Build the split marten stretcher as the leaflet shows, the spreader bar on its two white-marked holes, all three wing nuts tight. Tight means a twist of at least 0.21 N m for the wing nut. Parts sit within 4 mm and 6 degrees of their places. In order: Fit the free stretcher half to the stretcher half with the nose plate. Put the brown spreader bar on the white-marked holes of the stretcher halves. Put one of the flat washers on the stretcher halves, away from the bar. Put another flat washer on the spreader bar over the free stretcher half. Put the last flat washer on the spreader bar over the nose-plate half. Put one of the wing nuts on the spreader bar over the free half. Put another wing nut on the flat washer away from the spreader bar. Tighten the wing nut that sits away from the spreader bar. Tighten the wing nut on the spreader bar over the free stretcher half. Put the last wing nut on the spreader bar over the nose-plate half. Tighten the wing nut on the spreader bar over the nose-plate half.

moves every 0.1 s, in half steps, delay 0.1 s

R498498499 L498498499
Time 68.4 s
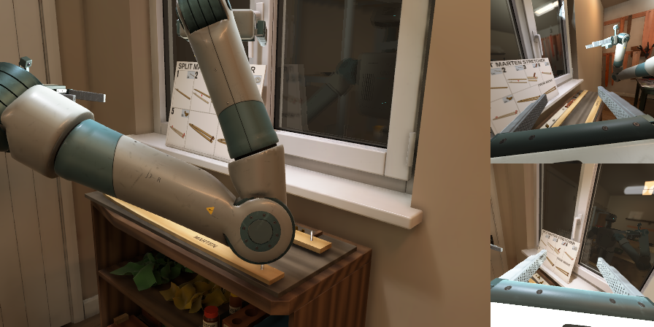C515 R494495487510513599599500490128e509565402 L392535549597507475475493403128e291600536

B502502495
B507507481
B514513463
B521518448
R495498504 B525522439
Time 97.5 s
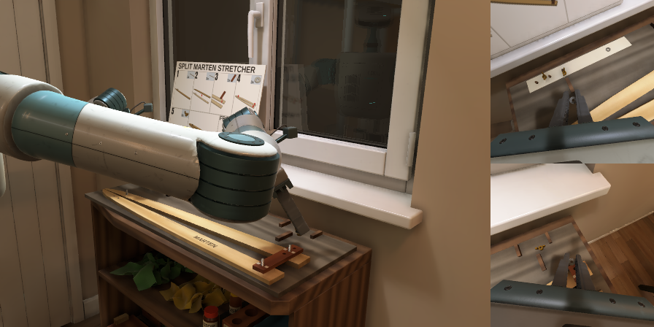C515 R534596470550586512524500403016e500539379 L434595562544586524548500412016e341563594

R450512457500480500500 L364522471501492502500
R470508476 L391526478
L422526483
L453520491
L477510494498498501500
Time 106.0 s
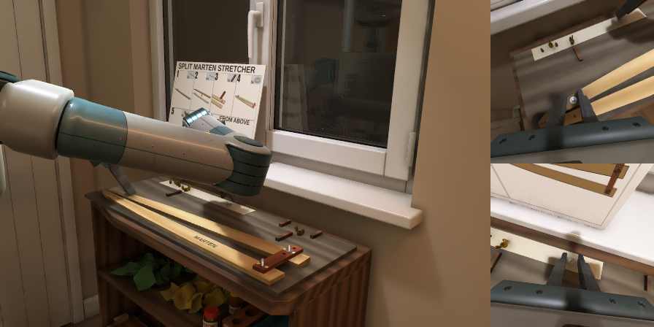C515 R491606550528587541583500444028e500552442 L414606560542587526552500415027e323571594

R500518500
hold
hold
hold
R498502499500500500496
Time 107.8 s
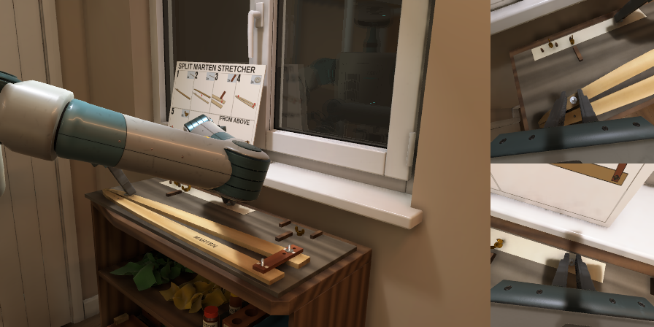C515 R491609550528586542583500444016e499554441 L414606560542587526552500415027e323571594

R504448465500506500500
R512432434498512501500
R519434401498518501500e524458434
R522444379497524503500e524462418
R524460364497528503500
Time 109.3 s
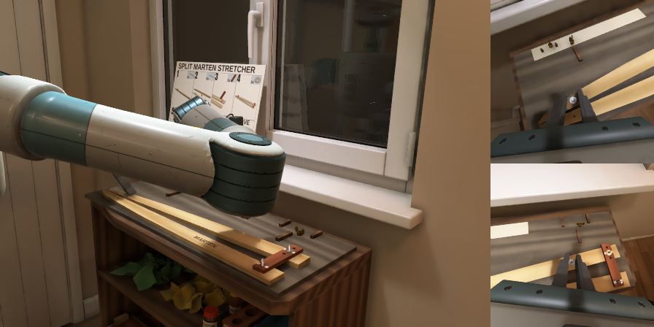C515 R505593482543587522546500411016e502540389 L414606559542587526552500415027e323571594

R526510355499528498500
R525516359499526498500
R523520366501522498500
R518518392501516498500
R512516421499510498500
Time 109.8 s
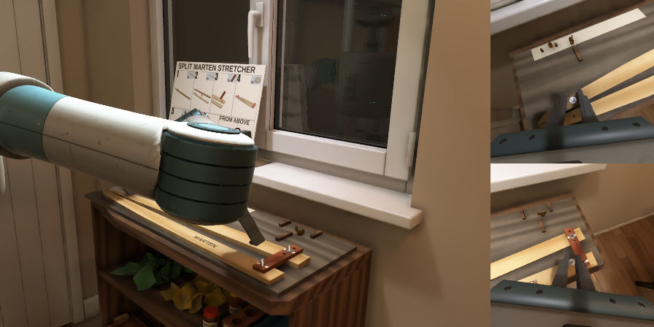C515 R511597453548587514529500404016e493533362 L414606559542587526552500415027e323571594

R505510455
hold
hold
hold
hold
hold
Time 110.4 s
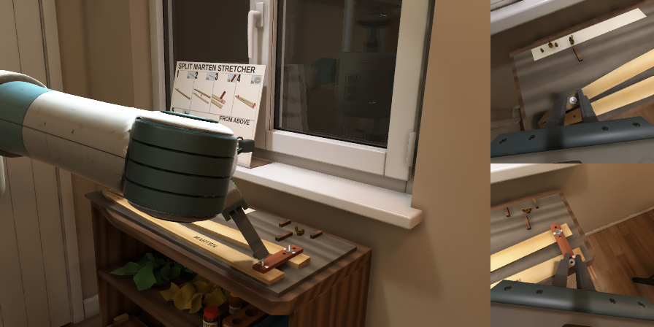C515 R512599446549587513526500403016e487528353 L414606560542587526552500415027e323571594

hold
R496498501
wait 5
R508500506
R515502510
R517504509
R512506507
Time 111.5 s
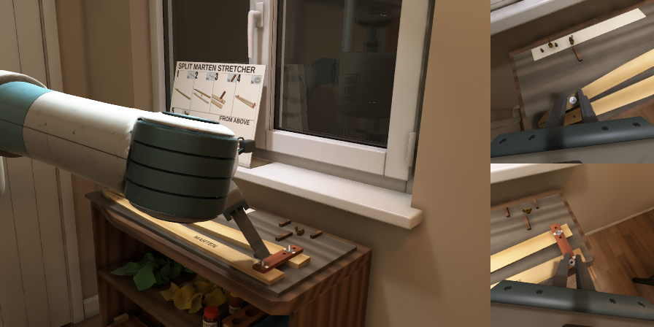C515 R513599446548587513526500403016e488529354 L414606559542587526552500415027e323571594

R506506505
R501506502
R498506501
R496506501
hold
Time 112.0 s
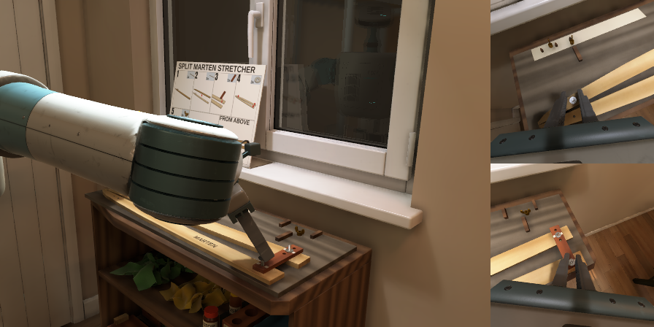C515 R515601447549587513526500403016e488530355 L414606559542587526552500415027e323571594

hold
hold
hold
R498502501500500500490
R498508501
R498512501
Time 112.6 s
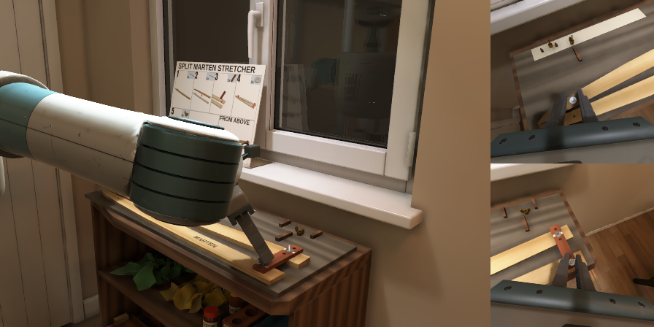C515 R515602447549587512526500403016e488530355 L414606559542587526552500415027e323571594

R498514499
hold
R498504499502500499514
R498498499500500500512
hold
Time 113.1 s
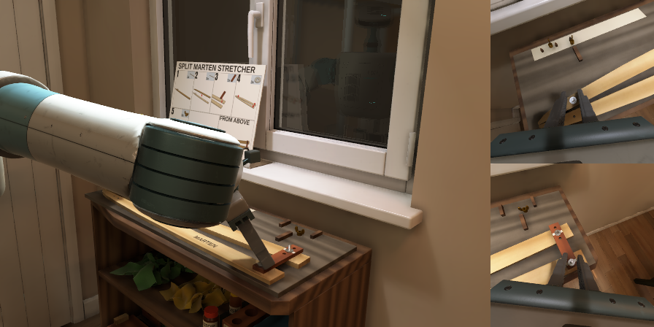C515 R515604447549586513526500403030e488531355 L414606559542587526552500415027e323571594

R496498501500500500500
hold
R498498501
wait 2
R498482501
R495468506498498501500
R482454530492486500500
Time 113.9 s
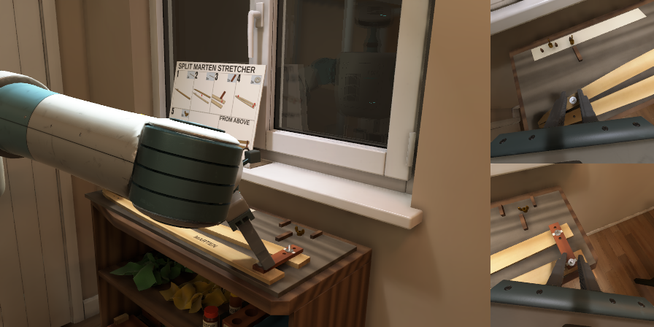C515 R515604447548587513526500403028e488531355 L414606559542587526552500415027e323571594

R468448562482470501500
R453452595469444501500e558532606
R443460617459424502500e567536643
R437470627452412502500e568530659
R436476629451406502500e561522670
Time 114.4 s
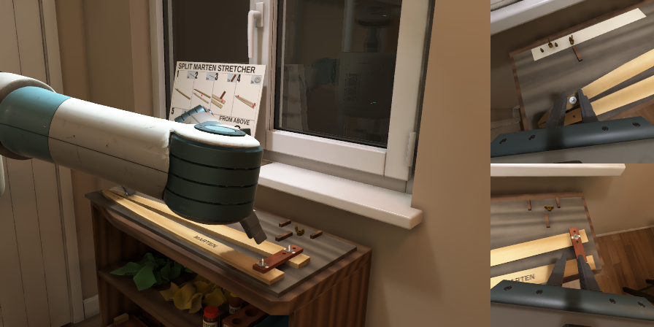C515 R509595460544589512549487414028e496535369 L414606559542587526552500415027e323571594

R436482629453402503500e548514669
R436486628456400505500e537502666
R436490628458398506500 Le497494505
R436492628460398506500
R437494627462398507500
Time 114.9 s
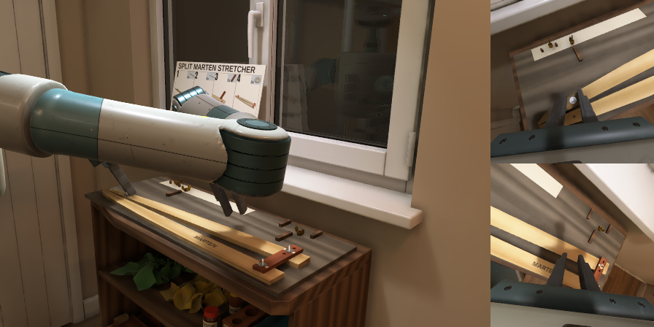C515 R497592486534593509591469471028e506537402 L414606559542587526552500415027e323571594

R437496627464396506497
R437498627467396508500
R437500627471394509500
R436502628474394510500
R436504628476394511500
